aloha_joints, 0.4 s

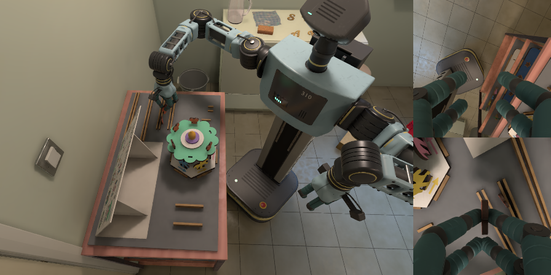R joints 76 93 -72 118 -89 90 -82, 389 -408 167, 7 1 -100, 30 -95 1, 0, tips 19 -5 131, 19 10 131, -19 5 130, -19 -5 130. L joints 116 67 -85 122 -66 109 34, 360 249 307, 0 0 -100, 91 -41 0, 33, tips 19 25 131, 19 -25 131, -19 -25 131, -19 25 131. Torso joints 732. Base. Camera 717 186 936, -37 -39 -84, -72 69 0
[2.017, 1.178, -1.481, 2.122, -1.148, 1.898, 0.600, 0.30, 0.019, 0.025, 0.131, 0.019, -0.025, 0.131, -0.019, -0.025, 0.131, -0.019, 0.025, 0.131, 1.334, 1.621, -1.251, 2.054, -1.546, 1.572, -1.437, 0.00, 0.019, -0.005, 0.131, 0.019, 0.010, 0.131, -0.019, 0.005, 0.130, -0.019, -0.005, 0.130, 0.732, 0.000, 0.000, 0.000]

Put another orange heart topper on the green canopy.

[2.020, 1.179, -1.483, 2.123, -1.147, 1.897, 0.599, 0.30, 0.019, 0.024, 0.131, 0.019, -0.025, 0.131, -0.019, -0.025, 0.131, -0.019, 0.024, 0.130, 1.539, 1.272, -1.213, 2.100, -1.534, 1.786, -0.547, 0.00, 0.019, 0.020, 0.115, 0.019, -0.027, 0.105, -0.019, -0.027, 0.106, -0.019, 0.027, 0.105, 0.732, 0.000, 0.000, 0.000]
